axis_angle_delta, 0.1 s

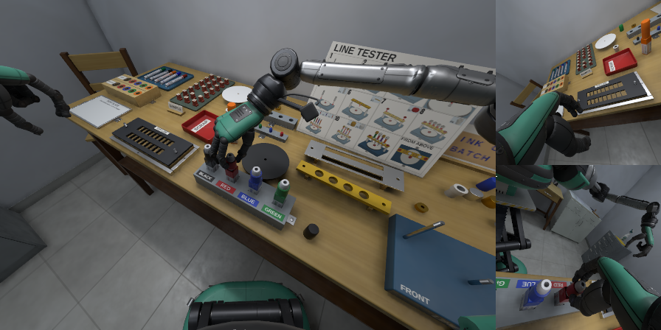R 432 28 120, -6 16 -98, -45 87 17, 20, tips 15 30 124, 24 65 125, 6 65 125, -10 43 56, -22 42 51. L 485 425 206, 0 0 -100, -98 19 0, 47, tips 15 -16 124, 24 -77 125, 7 -78 126, -10 -40 66, -21 -39 60. Base. Camera 167 -2 428, 63 -2 -78, -3 -100 1

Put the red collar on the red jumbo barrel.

right position: 0.0 0.0 0.0; gripper: 2.4; thumb: 0.0 -0.2 0.0; index: 0.0 0.2 0.0; middle: 0.0 0.3 0.0; ring: 0.0 0.0 0.0; little: 0.0 0.0 0.0
left position: 0.0 0.0 0.0; gripper: 4.7; thumb: 0.0 -0.1 -0.1; index: 0.0 0.0 0.0; middle: 0.0 0.0 0.0; ring: 0.0 0.0 0.0; little: 0.0 0.0 0.0
base: 0.0 0.0 0.0
